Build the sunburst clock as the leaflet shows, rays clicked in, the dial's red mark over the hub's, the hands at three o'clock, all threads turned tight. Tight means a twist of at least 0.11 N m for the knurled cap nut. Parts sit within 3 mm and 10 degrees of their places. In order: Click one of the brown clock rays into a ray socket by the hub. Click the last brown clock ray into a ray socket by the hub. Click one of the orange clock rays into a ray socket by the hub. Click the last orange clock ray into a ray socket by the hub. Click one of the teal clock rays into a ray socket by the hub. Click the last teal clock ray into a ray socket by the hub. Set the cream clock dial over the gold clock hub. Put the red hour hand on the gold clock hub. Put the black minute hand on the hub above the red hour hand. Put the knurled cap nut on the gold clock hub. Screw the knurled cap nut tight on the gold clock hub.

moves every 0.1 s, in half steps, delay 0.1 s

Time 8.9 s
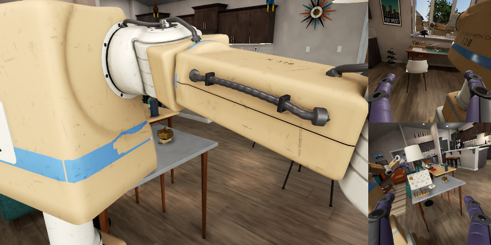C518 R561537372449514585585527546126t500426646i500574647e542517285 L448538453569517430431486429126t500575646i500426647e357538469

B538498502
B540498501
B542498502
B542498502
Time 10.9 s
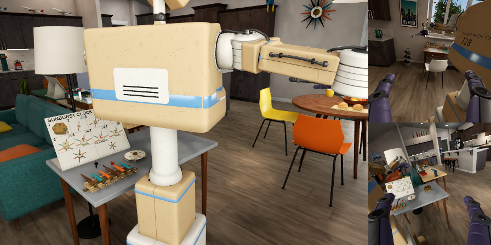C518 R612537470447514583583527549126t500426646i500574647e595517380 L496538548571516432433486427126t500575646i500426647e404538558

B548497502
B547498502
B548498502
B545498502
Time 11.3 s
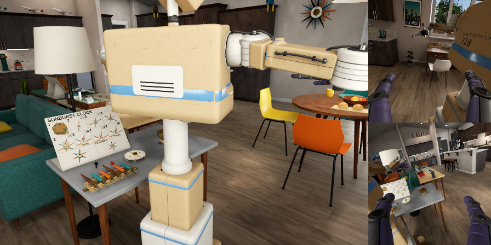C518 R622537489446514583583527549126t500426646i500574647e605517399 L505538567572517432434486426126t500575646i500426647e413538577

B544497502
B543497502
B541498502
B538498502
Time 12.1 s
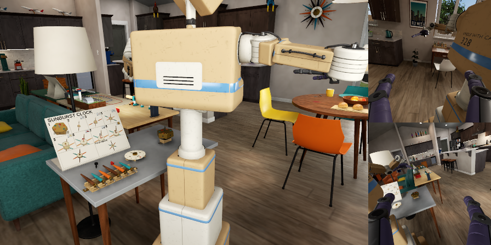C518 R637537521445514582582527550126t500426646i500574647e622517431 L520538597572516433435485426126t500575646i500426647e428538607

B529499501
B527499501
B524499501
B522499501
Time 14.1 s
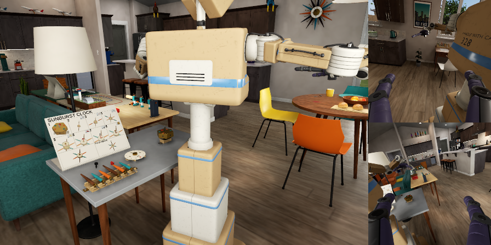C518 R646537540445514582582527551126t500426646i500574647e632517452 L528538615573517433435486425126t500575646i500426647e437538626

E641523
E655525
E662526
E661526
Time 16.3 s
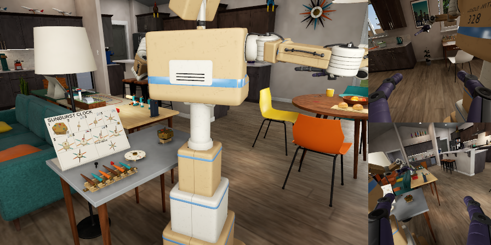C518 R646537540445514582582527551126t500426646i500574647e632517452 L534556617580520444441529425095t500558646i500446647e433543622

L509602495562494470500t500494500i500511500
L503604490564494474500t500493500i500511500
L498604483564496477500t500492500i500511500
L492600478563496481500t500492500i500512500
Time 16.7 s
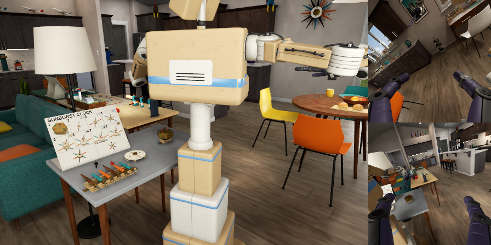C518 R646537540445514582582527551126t500426646i500574647e632517452 L536579615587526458453571447074t500550646i500459647e428551614

L484600475565498485500t500492500i500512500
L476600469567500489500t500492500i500512500
L472596465565502492500t500492500i500513500
L464594459567504496500t500489500i500511500
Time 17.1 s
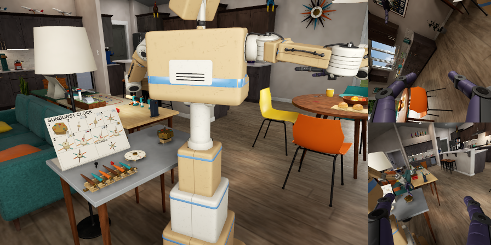C518 R646537540445514582582527551126t500426646i500574647e632517452 L533599610590534471460590482053t500541646i500471647e422556605

L458592454566506501500t500488500i500506500
L451586449563508504500t500487500i500504500
L445582447562512508500t500491500
L439576444560514511500t500490497i500516495
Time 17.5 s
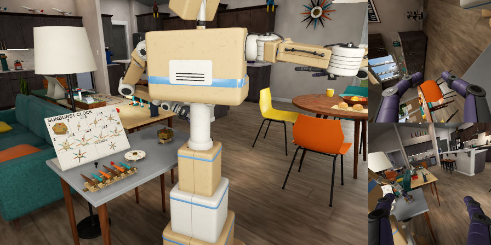C518 R646537540445514582582527551126t500426646i500574647e632517452 L523619601588545485460587528030t500526647i500479647e415558595

L433572440560516514500t500495500i500501500
L427564437556520519500
L424558435552522521500t500500501
L419554431550524524500
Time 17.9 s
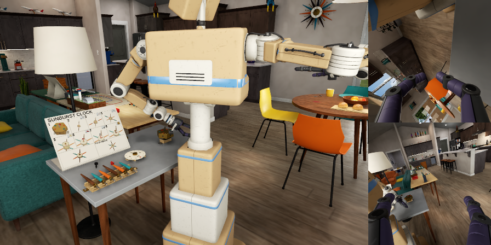C518 R646537540445514582582527551126t500426646i500574647e632517452 L509635588580560496458561567020t500520646i500483646e408557585

L416546432546526526500
L411538429542530528500i500499500
L411532432537532527500
L408526430535534527500
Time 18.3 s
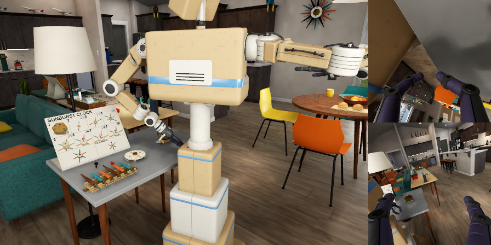C518 R646537540445514582582527551126t500426646i500574647e632517452 L487646571565576503468524592023t500520646i500481647e402554577

L406518431530534529500
L405510430526536531500
L404504432524538531500
L404498432521540532500
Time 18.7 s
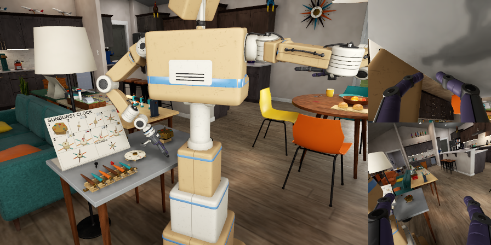C518 R646537540445514582582527551126t500426646i500574647e632517452 L466649556547588505492499600023t500520646i500481647e397548571

L402494430516542531500
L401488435511542531500
L400482436508542532500
L402476438506544531500
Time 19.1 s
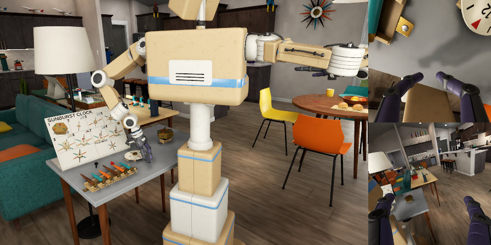C518 R646537540445514582582526551126t500426646i500574647e632517452 L447648543529596502521492597023t500520646i500481647e393543567

L400472436504546531500
L405468440500544528500
L408466443496542528500
L419474451494538523500
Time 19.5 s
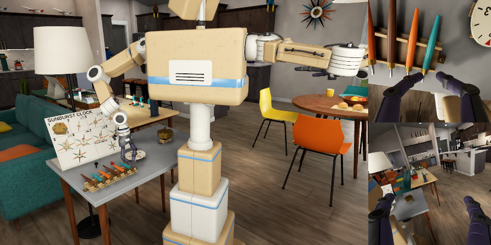C518 R646537540445514582582526551126t500426646i500574647e632517452 L424642528507600497553498585023t500520646i500481647e390537564

L434486464495530519500
L461504479496518512500
L482516491498508506500
L496514499
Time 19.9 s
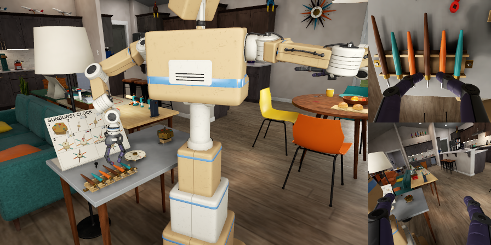C518 R646537540445514582582526551126t500426646i500574647e632517452 L412641521495600494568508573023t500520646i500481647e390538562

hold
hold
hold
L499498502
hold
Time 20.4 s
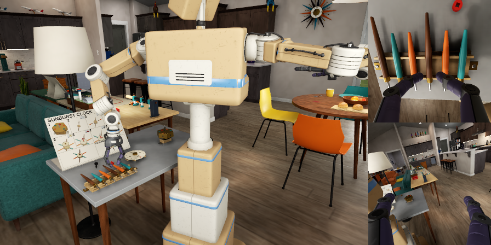C518 R646537540445514582582526551126t500426646i500574647e632517452 L412642521494600494568508573023t500520646i500481647e390538562

L498496503
hold
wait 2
L500504500
L500512500
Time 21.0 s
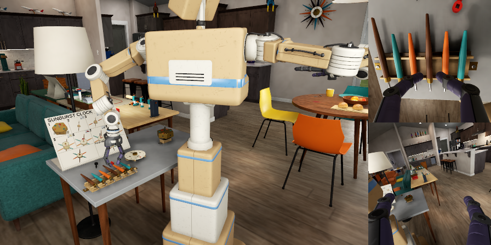C518 R646537540445514582582526551126t500426646i500574647e632517452 L412642521494600494568508573023t500520646i500481647e390538562

L498524499
L497532498
L498538496
L497536498
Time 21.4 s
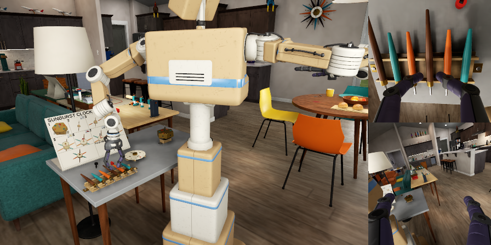C518 R646537540445514582582526551126t500426646i500574647e632517452 L412649520495600494568508573023t500520646i500481647e392542560

L497526500
L499516502
hold
hold
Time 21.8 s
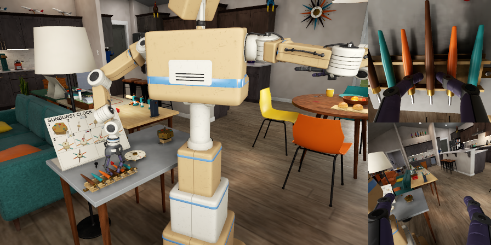C518 R646537540445514582582526551126t500426646i500574647e632517452 L411653520494600494568508573023t500520646i500481647e394544559

L499498502500502500500
hold
hold
Lt500495500i500506500
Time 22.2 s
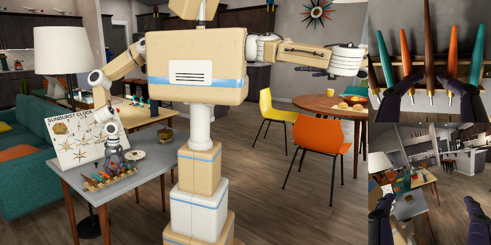C518 R646537540445514582582526551126t500426646i500574647e632517452 L411653520494600494569508572023t500520646i500481647e394544558

hold
Lt500495500i500506500
Lt500495500i500506500
Lt500493497i500512495
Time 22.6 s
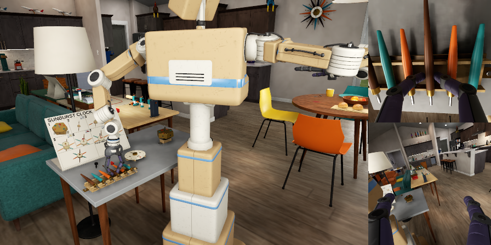C518 R646537540445514582582526551126t500426646i500574647e632517452 L411653520494600494569508572012t500515647i500486648e394544558

Lt500478489i500533481
Lt500466478i500548462
Lt500463474i500550456
L500496503t500463474i500551456
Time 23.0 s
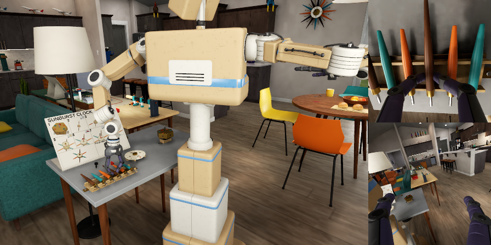C518 R646537540445514582582526551126t500426646i500574647e632517452 L411653520494600494569508572008t500512645i500487646e394544559

L500486503t500464475
L503472510
L511460531499500502500t500465476
L520454559496500505500
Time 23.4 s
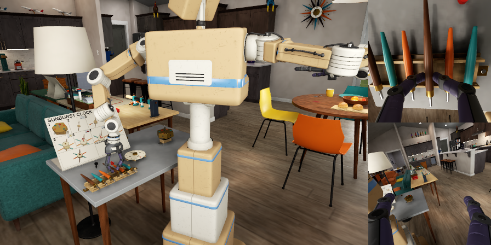C518 R646537540445514582582526551126t500426646i500574647e632517452 L412648523494600494569509572008t500512645i500487646e392541562

L532458592495500509500
L539468615496500512500
L543478626504500514500
L545484630512502514500
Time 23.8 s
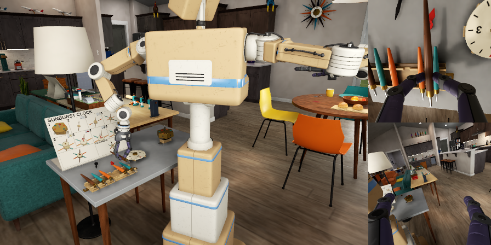C518 R646537540445514582582527551126t500426646i500574647e632517452 L421640549484599494567515572008t500512645i500487646e390535576

L542490627519502515500
L538492627527502514500
L533492626531502506500
L529492628531504499500
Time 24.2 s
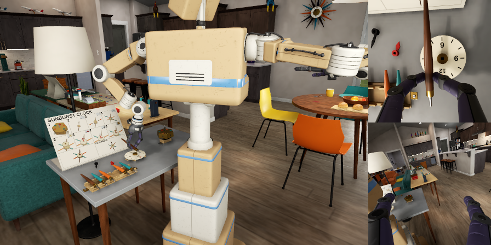C518 R646537540445514582582527551126t500426646i500574647e632517452 L429638577477596514568506573008t500512645i500487646e393538581

L524494631530504491500
L519494635528504481500
L512494634521506473500
L508492631518506468500
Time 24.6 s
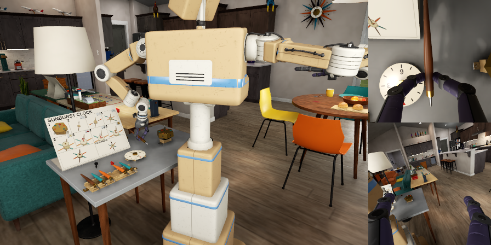C518 R646537540445514582582527551126t500426646i500574647e632517452 L434637603489595531570485570008t500512645i500487646e393533588

L502492626514506463500
L496492627513508457500
L495492626515508456500
L495494629515508456500
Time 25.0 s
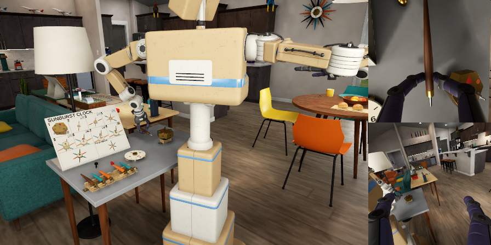C518 R646537540445514582582527551126t500426646i500574647e632517452 L435636632519589541564458564008t500512645i500487646e392525592

L500502630513508461500
L506510625509506469500
L521524590505504481500
L530538552503502490500
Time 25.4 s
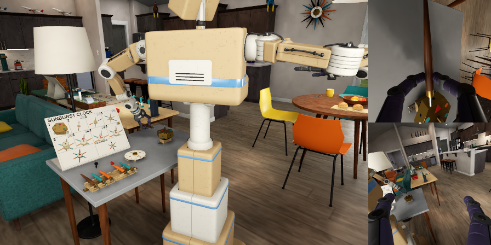C518 R646537541445514582582527551126t500426646i500574647e632517452 L437639657541580544555440558008t500512645i500487646e398536595

L528534517501500496500
L519524495
L507510491
hold
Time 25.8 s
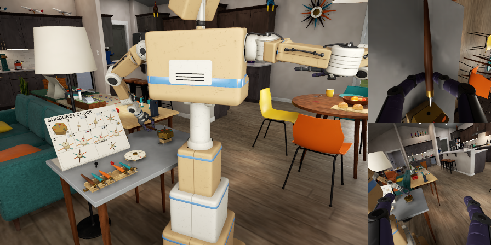C518 R646537540445514582582527551126t500426646i500574647e632517452 L442645659542579545554439558008t500512645i500487646e402543596

hold
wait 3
L500498497
L498498496
hold
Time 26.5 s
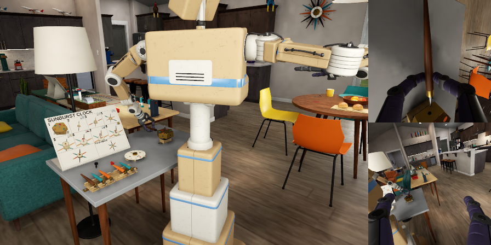C518 R646537540445514582582527551126t500426646i500574647e632517452 L441645658542579545554439558008t500512645i500487646e402543596

hold
hold
L498496496503500502500
L498494493505498504500
L502496491
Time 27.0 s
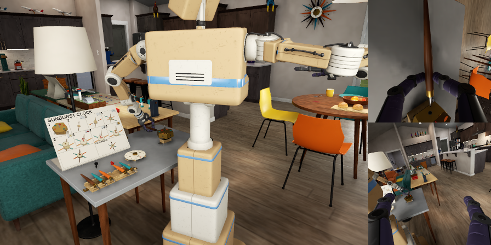C518 R646537541445514582582527551126t500426646i500574647e632517452 L441644658541579546555438557008t500512645i500487646e401542595

L510498487
L515498484
L518496481
L519498479t500465477i500551455
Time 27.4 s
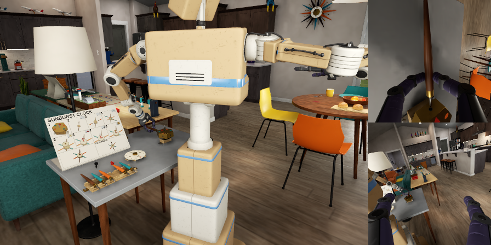C518 R646537540445514582582527551126t500426646i500574647e632517452 L444644655540579547554438557008t500512645i500487646e401542594

L519498479
L520498480
L518498481
L516498482
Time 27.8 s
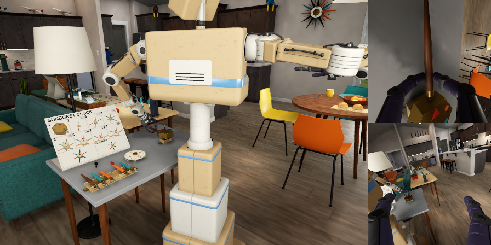C518 R646537540445514582582527551126t500426646i500574647e632517452 L448644651540579547554438557008t500512645i500487646e400542593

L515498484
L513498487
L515498484
L515498484
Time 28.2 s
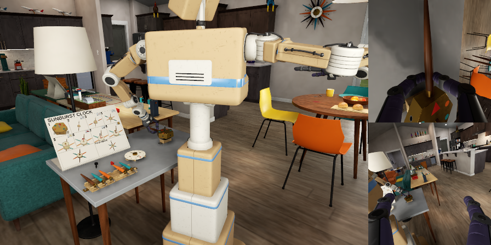C518 R645536541445514582582527551126t500426646i500574647e632517453 L450644650539579548554438557008t500512645i500487646e400543593

L516498482
hold
L514496486
L509496489
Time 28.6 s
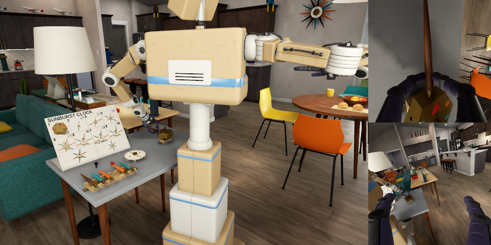C518 R645536541445514582582526551126t500426646i500574647e632517452 L450645649539579548554438557008t500512645i500487646e400543593

L504496495
L500496500
L497496500
L497496500
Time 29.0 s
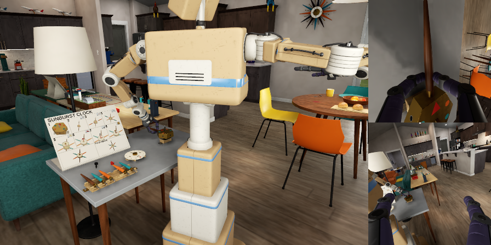C518 R646537540445514582582527551126t500426646i500574647e632517452 L450645650540579547554438557008t500512645i500487646e400543593

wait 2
Lt500473484i500543469
L500496500t500490496i500517493
Lt500501500i500499500
Lt500503500i500497500
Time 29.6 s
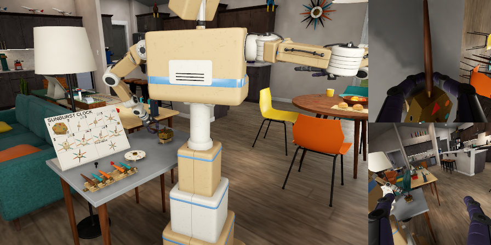C518 R646537540445514582582527551126t500426646i500574647e632517452 L450644650540579547554438557012t500514645i500485647e400543593

Lt500505500i500497500
L498496499
L492488494t500501500
L484480485
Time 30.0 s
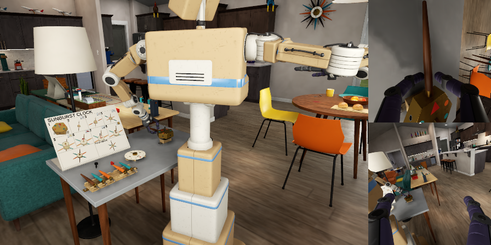C518 R646537541445514582582527551126t500426646i500574647e632517452 L449643649540579547554438557018t500517645i500482647e400542593

L471468462499500502500i500499500
L459462439499500504500t500501501
L447460415497498513500t500502501i500498500
L442462399494496521500t500503501
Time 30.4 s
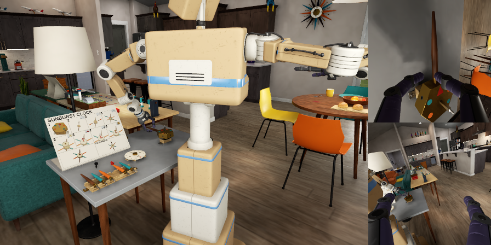C518 R646537540445514582582527551126t500426646i500574647e632517452 L441636637536581546557442558020t500518646i500481647e393529591

L439468390490494528500
L437472386487494536500
L440476386485494542500
L440478386481492546500
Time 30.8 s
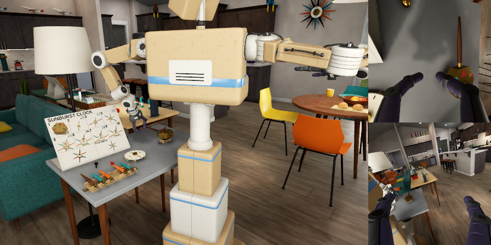C518 R646537540445514582582527551126t500426646i500574647e632517452 L427630614512591540566463565023t500520646i500480647e390517591

L442482386480492545500
L444486384477492543500
L446490381473494535500
L449492378471494528500
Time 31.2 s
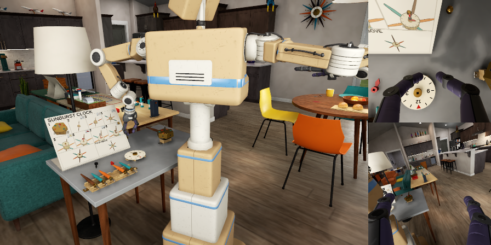C518 R646537540445514582582527551126t500426646i500574647e632517452 L413627585480596520569499573023t500520646i500480647e389517589

L451498378470496519500
L454502377469496506500
L457504374474496495500
L460506374479498488500
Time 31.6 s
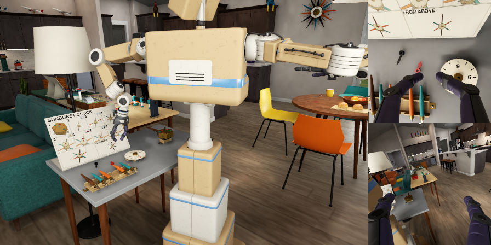C518 R646537540445514582582527551126t500426646i500574647e632517452 L404628561476597502567515573023t500520646i500480647e388518586

L464510372484498485500
L466514372491498483500
L469518371496500482500e496548433
L470520370502500481500
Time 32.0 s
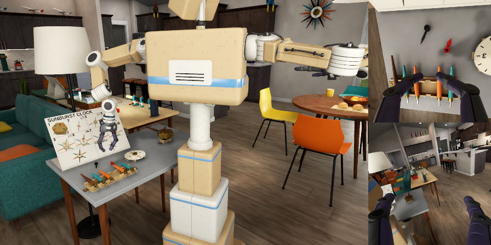C518 R646537540445514582582526551126t500426646i500574647e632517453 L396632529490599495568510573023t500520646i500480647e387525574

L473522376506500482500
L474522375508500486500
L477520390506500492500
L481516414502500497500
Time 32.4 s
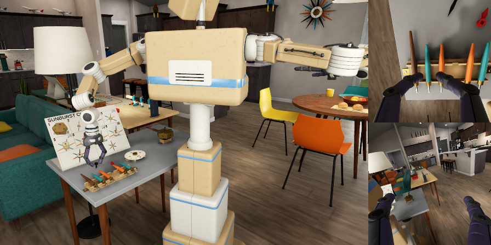C518 R646536540445514582582526551126t500426646i500574647e632517452 L392636506500600500568500573023t500520646i500480647e390535551

L486516443
L491514473
L494508488
hold
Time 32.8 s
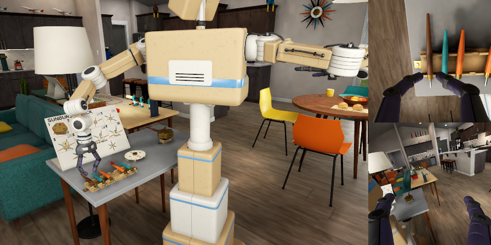C518 R646537540445514582582527551126t500426646i500574647e632517453 L390639497500600500568500573023t500520646i500480647e394538541

L498500503
hold
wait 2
L501498506
hold
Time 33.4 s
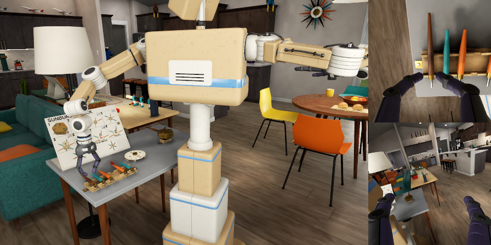C518 R646537540445514582582526551126t500426646i500574647e632517453 L390639498500600500568500573023t500520646i500480647e394538541

L499500504
hold
L500498503
hold
L499500502
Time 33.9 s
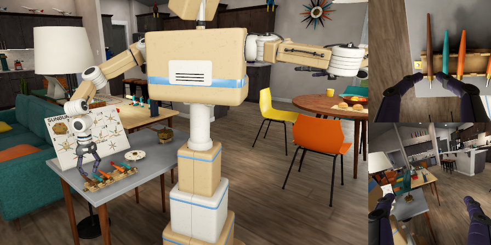C518 R646537540445514582582526551126t500426646i500574647e632517453 L390640498500600500568500573023t500520646i500480647e394538542

L499508502
L500518503
L500532503
L500540503
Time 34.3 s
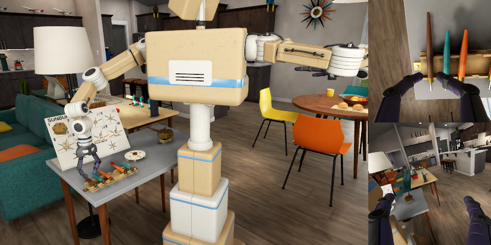C518 R646537540445514582582526551126t500426646i500574647e632517453 L390644498500600500568500573023t500520646i500480647e396541540

L500544503
L500538503
L500526503
L500514503
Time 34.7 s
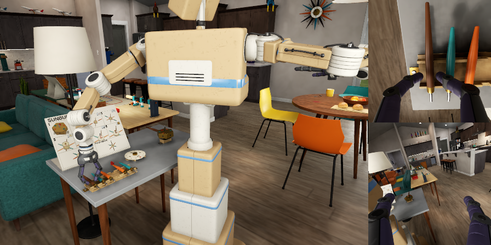C518 R646537540445514582582526551126t500426646i500574647e632517453 L390653498500600500568500573023t500520646i500480647e400545537

hold
hold
hold
Lt500495500i500506500
hold
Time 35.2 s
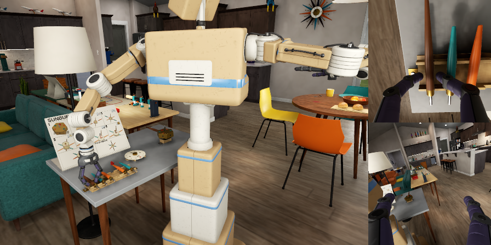C518 R646537540445514582582526551126t500426646i500574647e632517453 L390653498500600500568500573018t500517646i500483647e400546537

Lt500495500i500506500
Li500506500
Lt500494498i500509497
Lt500479490i500530483
